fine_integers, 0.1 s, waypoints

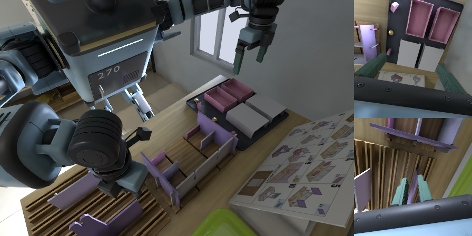R 541 -225 894, 3 2 -100, 89 45 4, 22. L 495 292 999, 0 0 -100, 10 99 0, 110. Base. Camera 746 -237 1322, -53 43 -73, 66 75 -4
54119,-22491,89352,16440,26538,478,2178,49480,29231,99911,1598,31373,-71,11000,0,0,0

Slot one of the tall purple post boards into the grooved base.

54686,-23759,89240,18639,24976,517,2178,49468,29232,99862,1477,31378,-29,11000,37,11,-1
